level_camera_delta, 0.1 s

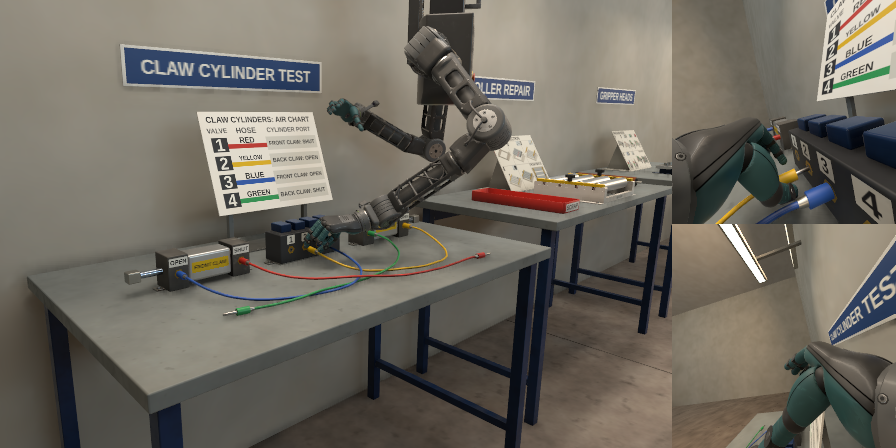R 43 18 1755, 11 41 -90, -72 -60 -36, 96, tips 15 -12 123, 21 106 124, 4 106 125, -13 107 122. L -59 365 1383, -62 78 8, 68 48 56, 18, tips 15 -23 124, 15 -70 126, 6 -43 73, -10 -40 66. Base. Camera 413, 0 21 98, 100 -1 0

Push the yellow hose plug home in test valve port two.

R500500500t500500500i500500500m500500500r500500500 L507496493500500500498t501498500i500501500m500500501r500500500 B500500500
